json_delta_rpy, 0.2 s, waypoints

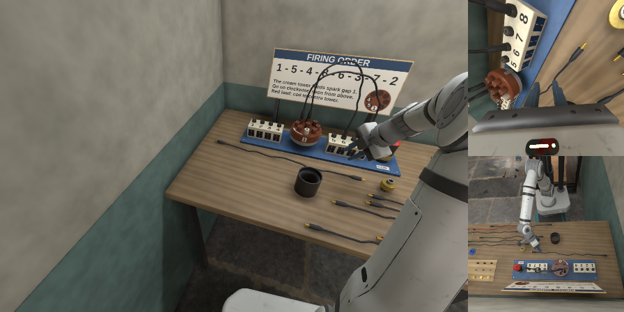R 615 -123 111, 36 28 -89, -80 -40 -45, 25. Base. Camera 5 167 599, 72 15 -68, 21 -98 0

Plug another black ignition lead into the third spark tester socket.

{"arm": {"position": {"x": -20.3, "y": -26.9, "z": -9.4}, "rotation": {"roll": 6.5, "pitch": 3.8, "yaw": -5.3}}, "base": {"forward": -0.1, "left": 0.0, "turn_left": 0.0}}
